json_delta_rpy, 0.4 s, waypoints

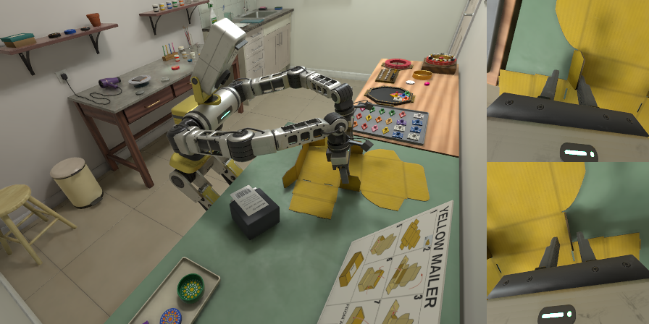R 637 -86 59, 28 3 -96, 10 -99 0, 34. L 613 142 58, 29 3 -96, 11 -99 0, 34. Base. Camera 680 -802 672, -42 66 -62, 88 47 -10

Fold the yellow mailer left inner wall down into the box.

{"right": {"position": {"x": 0.7, "y": 0.6, "z": 0.4}, "rotation": {"roll": 0.1, "pitch": -0.6, "yaw": 0.0}, "grip": 0.18}, "left": {"position": {"x": 2.5, "y": -3.0, "z": 1.3}, "rotation": {"roll": -0.1, "pitch": 0.2, "yaw": -0.2}, "grip": 0.27}, "base": {"forward": 0.1, "left": 0.0, "turn_left": 0.0}}
